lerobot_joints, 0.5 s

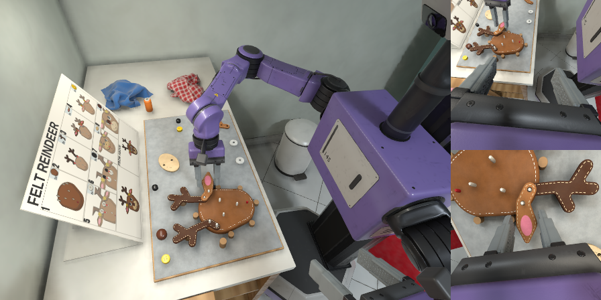R joints 98 40 90 102 78 92 -53, 490 -62 58, 0 32 -95, 100 -4 -1, 42. L joints 148 110 74 133 111 103 -79, 303 254 239, 17 -82 -55, -98 -9 -18, 94. Torso joints 582. Base. Camera 539 332 661, -15 -63 -76, -98 17 6
{"right_j1.pos": 98.3, "right_j2.pos": 40.0, "right_j3.pos": 89.7, "right_j4.pos": 102.3, "right_j5.pos": 78.3, "right_j6.pos": 92.0, "right_j7.pos": -53.5, "right_grip.pos": 44, "left_j1.pos": 147.6, "left_j2.pos": 110.0, "left_j3.pos": 74.0, "left_j4.pos": 132.6, "left_j5.pos": 110.7, "left_j6.pos": 103.5, "left_j7.pos": -78.7, "left_grip.pos": 100, "t1.pos": 581.9, "forward.pos": 0.0, "left.pos": 0.0, "turn_left.pos": 0.0}

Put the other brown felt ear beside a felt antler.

{"right_j1.pos": 104.0, "right_j2.pos": 45.4, "right_j3.pos": 88.3, "right_j4.pos": 106.4, "right_j5.pos": 75.6, "right_j6.pos": 99.3, "right_j7.pos": -35.4, "right_grip.pos": 44, "left_j1.pos": 147.6, "left_j2.pos": 110.0, "left_j3.pos": 74.0, "left_j4.pos": 132.6, "left_j5.pos": 110.7, "left_j6.pos": 103.4, "left_j7.pos": -78.7, "left_grip.pos": 100, "t1.pos": 582.0, "forward.pos": 0.0, "left.pos": 0.0, "turn_left.pos": 0.0}
